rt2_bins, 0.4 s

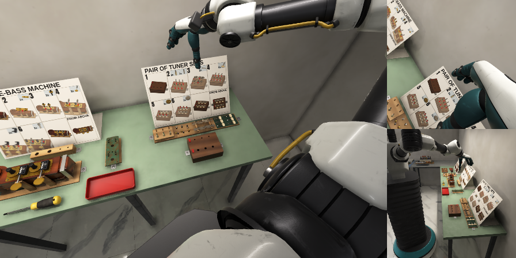R 489 -357 445, 20 6 -98, 96 18 21, 96, tips 15 -12 123, 21 106 124, 4 106 125, -13 107 122, -28 104 102. Base. Head -38 52. Camera 50 -52 747, 49 -38 -78, -62 -79 0

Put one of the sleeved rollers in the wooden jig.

0 135 123 112 130 102 134 0 128 128 128 128 128 128 128 128 128 128 128 128 128 128 128 128 128 128 128 128
